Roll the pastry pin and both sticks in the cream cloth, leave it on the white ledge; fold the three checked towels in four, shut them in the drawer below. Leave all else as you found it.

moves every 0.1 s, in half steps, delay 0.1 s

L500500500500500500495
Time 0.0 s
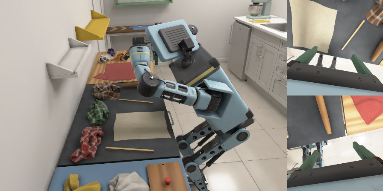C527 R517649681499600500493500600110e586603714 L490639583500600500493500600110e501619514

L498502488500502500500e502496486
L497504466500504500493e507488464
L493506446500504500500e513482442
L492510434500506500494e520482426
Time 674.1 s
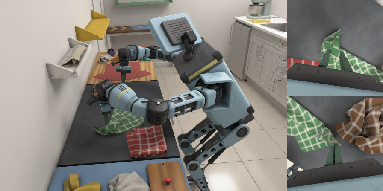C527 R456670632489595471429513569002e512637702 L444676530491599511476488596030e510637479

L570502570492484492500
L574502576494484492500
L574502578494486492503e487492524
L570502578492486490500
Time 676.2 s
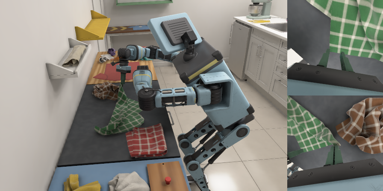C527 R456670632489595471429513569002e512636702 L494687595500600500427500568033e499642518

L504534508
L502530508502498500500
L502520506
hold
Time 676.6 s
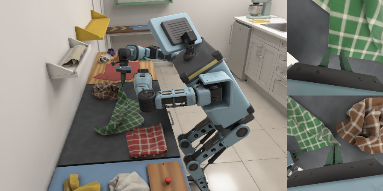C527 R456670632489595471429513569002e512637702 L494694597500600500426500567029e500645519

hold
hold
L500500500
L500504500
L500508500
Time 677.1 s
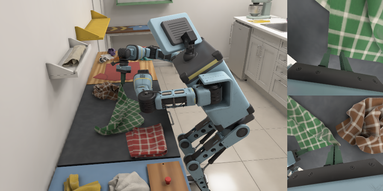C527 R456670632489595471429513569002e512636702 L495694597500600501426500567029e500646519

L500508500
L500506500
L500508500
hold
L500508500500500500497
L500508500500500500490
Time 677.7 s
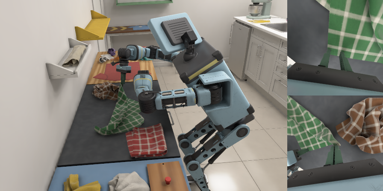C527 R456670632489595471429513569002e512636702 L495695597500600500426500567029e500646519

hold
L500508500500500500509
hold
hold
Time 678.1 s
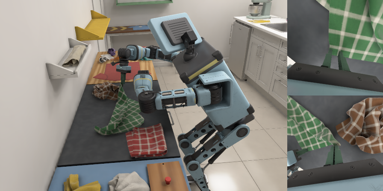C527 R456670632489595471429513569002e512637702 L495695597500600500426500567029e500646519

L500508498
hold
hold
L500508498500500500495
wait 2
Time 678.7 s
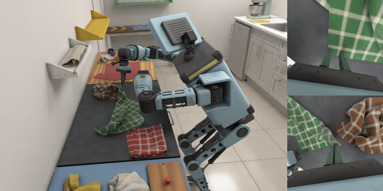C527 R456670632489595471429513569002e512636702 L495695597500600501426499567024e500646519

hold
L500508500500500498495
hold
L500508500500500500500
hold
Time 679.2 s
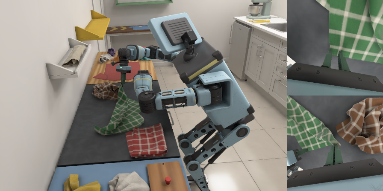C527 R456670632489595471429513569002e512636702 L495695597500600501426500567019e500646519

L500506500500500500495
hold
L500508500
hold
L500508500500500500495
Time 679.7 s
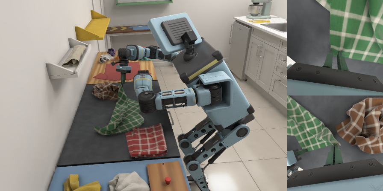C527 R456670632489595471429513569002e512636702 L495695597500600501426500567015e500646519

hold
hold
hold
L500508500500500500497
hold
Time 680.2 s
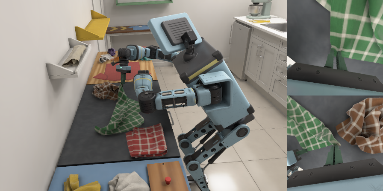C527 R456670632489595471429513569002e512636702 L495695597500600501426499567005e500646519

hold
hold
L500506500500500498495
hold
L500508498
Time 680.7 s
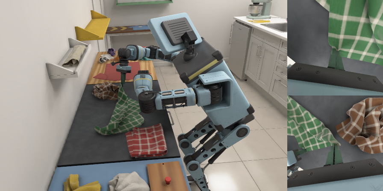C527 R456670632489595471429513569002e512636702 L495695597500600501426500567000e500646519

hold
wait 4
L500500500
L500500500498500500510
L500498500500500500507
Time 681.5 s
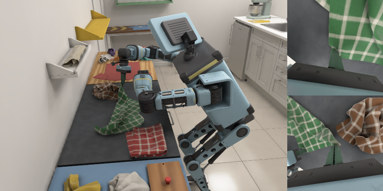C527 R456670632489595471429513569002e512637702 L495695597500600500426500567006e500646519

L500492500500500500515
L500490500
L500492500498500500530
L500494500
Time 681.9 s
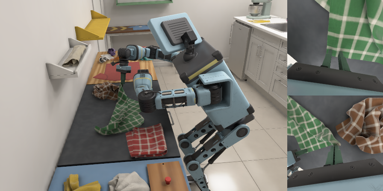C527 R456670632489595471429513569002e512636702 L495693597500600500426500567035e500645520

L500494500
hold
hold
hold
L502504502
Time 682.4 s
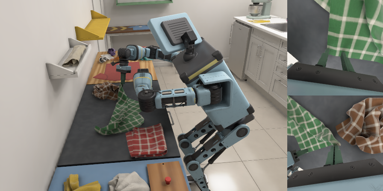C527 R456670632489595471429513569002e512636702 L495693597500600499426501567038e500644520

L506508506
L506508508500500502500
L504508508
hold
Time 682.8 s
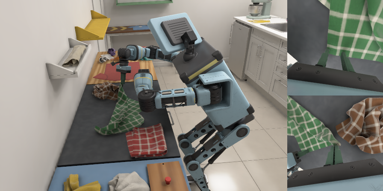C527 R456670632489595471429513569002e512636702 L496694599500600499426500567038e500645521

hold
hold
L502502500
L502504500
L500506500
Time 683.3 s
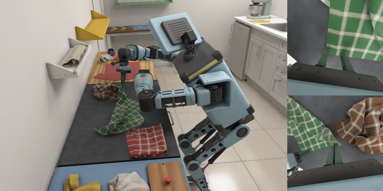C527 R456670632489595471429513569002e512636702 L496695599500600499426500567038e500646521

L500508500
L500508500
L500510500
L500508500
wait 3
L500508500500500500495
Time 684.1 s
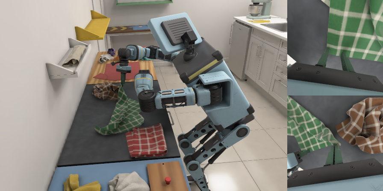C527 R456670632489595471429513569002e512637702 L496695599499600499426500567038e500646521

hold
hold
hold
L500506500500500498495
hold
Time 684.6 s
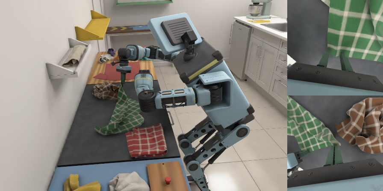C527 R456670632489595471429513569002e512637702 L496695599499600499426500567028e500646521

L500508500
hold
L500508500500500500495
hold
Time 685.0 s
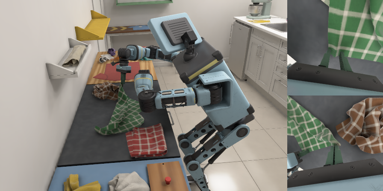C527 R456670632489595471429513569002e512636702 L496695599500600500426500567023e500646521

hold
hold
L500508498500500500496
hold
L500508498500500500497
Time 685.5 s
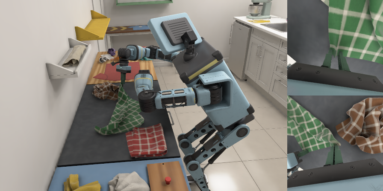C527 R456670632489595471429513569002e512636702 L496695599499600500426500567019e500646521

hold
L500508500500500498497
hold
hold
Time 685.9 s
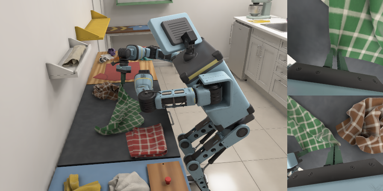C527 R456670632489595471429513569002e512636702 L496695599500600500426500567014e500646521

hold
L500506500500500500496
hold
L500508498500500500497
hold
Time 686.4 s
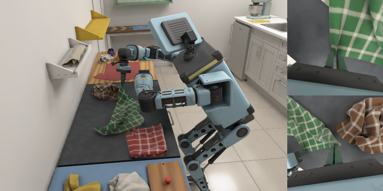C527 R456670632489595471429513569002e512636702 L496695599500600500426500567004e500646521

hold
hold
L500508500498500500495
hold
hold
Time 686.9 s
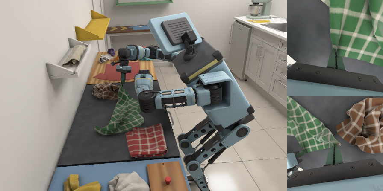C527 R456670632489595471429513569002e512636702 L496695599499600500426500567002e500646521

hold
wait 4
R498494502502500500500 L500496496502502502500
R496486504504502500500 L498482494504504504500
R496478502504504502500 L498466490506506504500
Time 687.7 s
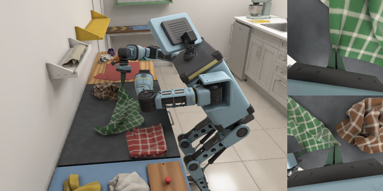C527 R456668632489595472429512570002e512636702 L496694598498600501427498568002e500645520

R498474502 L500456488504506504500
R498472502502502500500 L500450486504504506500
R496468502502504500500 L498446482504504506500
R496466502502504500500 L498446480504506506500
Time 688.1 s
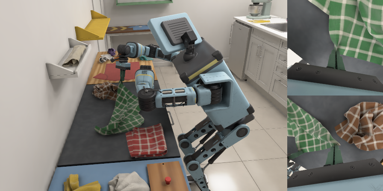C527 R455662633488596474431511572002e511633700 L496683595494600505430492571002e499640515

R498466502502506500500 L498444480506506506500
R502466498498508500500 L498444480506510506500
R504464494494510498500 L497442476506514508500
R508464492494512498500 L495440472508514510500
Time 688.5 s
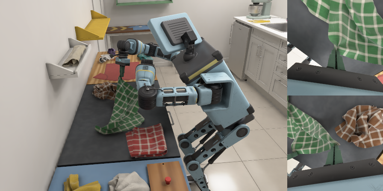C527 R455654632487596473436512575002e510630699 L495670590489599510436485575002e500634509

R510460488494514500500 L493438468508514510500
R512458484492512500500e502480500 L493436466506514508500
R514458484492512498500e502478498 L493434464506514508500e508482480
R514456484492512498500e500478498 L495432462508514508500e513478456
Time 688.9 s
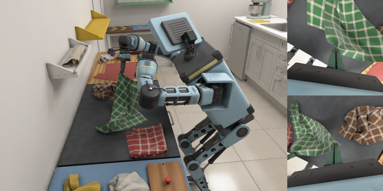C527 R458645629485594469443517581002e511626699 L493655583483597517445477581002e502629500

R516456482492512498500 L495434462508516508500e517470452
R518452482494514498500 L493430462508516510500
R518452482494512500500 L495432464506514510500
R518452484492512500500 L497432466506514508500e521468463
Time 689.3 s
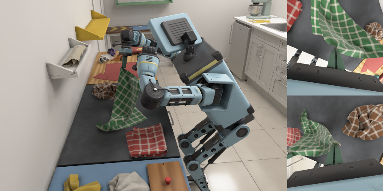C527 R462635625483593466451522585002e511621698 L492640574479595525457468585002e506623490

R518450484492512498500 L499434468508514508500e527458461
R520446483492512496500 L501432468508512508500e527460465
R522442481492512496500 L501430468506510506500
R524436483492512496500 L501428468504508506500
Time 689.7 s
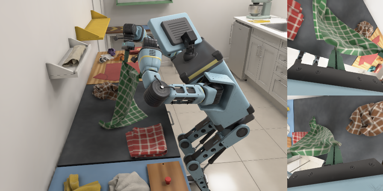C527 R467623622482591462460529587002e511616696 L492625567476592532467462586002e511615483

R528434483492510496500 L503426468504508506500e524460483
R533428479492510496500 L503420468504510506500e533452477
R535424477492512494500 L503418466504510504500e528458483
R535422479492512496500 L503420466504508504500
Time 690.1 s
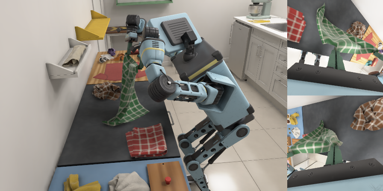C527 R475605617482589458470536588002e510608692 L493605559475590537476457587002e517606479

R535422479492512496500 L501422468504508506500
R535426479492512496500 L501424470504508506500
R535428479490510496500e513454478 L503428472506510506500
R532432481490510496500 L503432474506510506500
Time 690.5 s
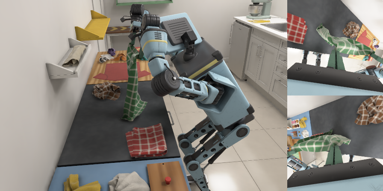C527 R482588612481587454479543588002e512598686 L493589552474587542484453587002e520600479

R530436483492512496500 L503438476504508506500
R526442485492512496500 L500446480504508506500
R522452487492510494500 L500454484504510506500
R518462488492510494500 L500464488504510506500
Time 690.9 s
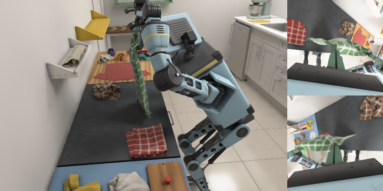C527 R488577609481585451487548587002e515590682 L494578548474585546491450586002e522595480

R512472492492510496500 L500472490504508506500
R506486496494506498500 L500486494
hold
R500498500
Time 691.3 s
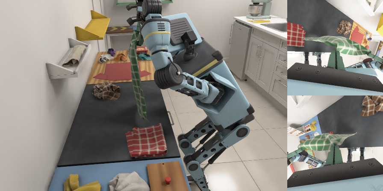C527 R489574608480583448492551585002e516588681 L494574547473583548495449586002e523594480

hold
hold
hold
hold
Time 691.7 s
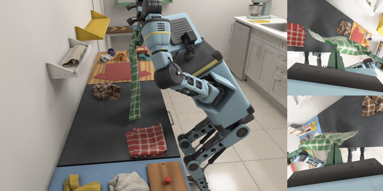C527 R489573608480583448492551585002e516588681 L494575547473583548495449586002e523594480

hold
hold
hold
hold
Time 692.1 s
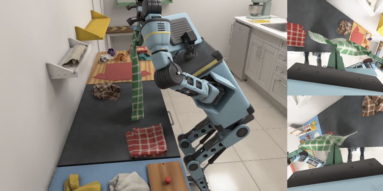C527 R489573608480583448492551585002e516588681 L494575547473583548495449586002e523594480

hold
hold
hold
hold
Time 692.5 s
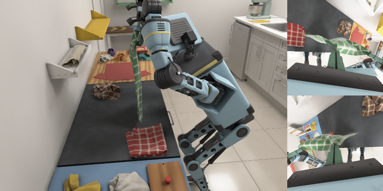C527 R489573608480583448492551585002e516588681 L494575547473583548495449586002e523594480

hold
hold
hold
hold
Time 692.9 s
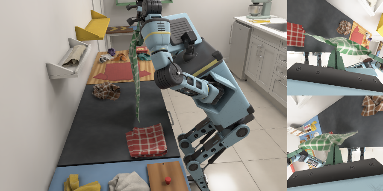C527 R489573608480583448492551585002e516588681 L494575547473583548495449586002e523594480

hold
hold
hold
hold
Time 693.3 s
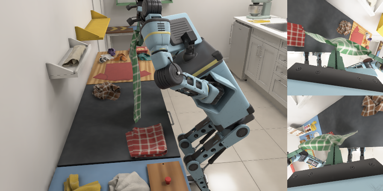C527 R489573608480583448492551585002e516588681 L494575547473583548495449586002e523594480

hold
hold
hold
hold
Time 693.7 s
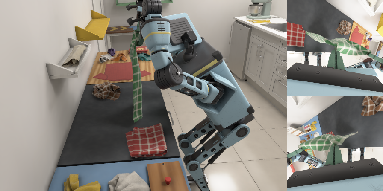C527 R489573608480583448492551585002e516588681 L494575547473583548495449586002e523594480

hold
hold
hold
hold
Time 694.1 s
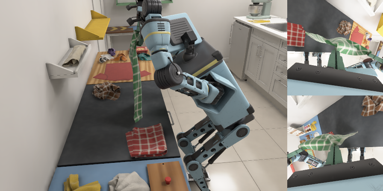C527 R489573608480583448492551585002e516588681 L494575547473583548495449586002e523594480

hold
B495499500
B484497500
B469495500
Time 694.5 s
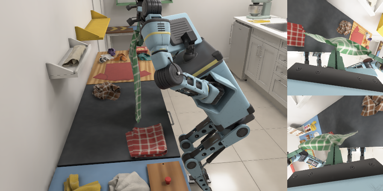C527 R491574608481583448492551586002e518588681 L495575547474583548495449586002e526594481

B456493500
R512496502 L512494502 B448492500
B444491500
B444491500
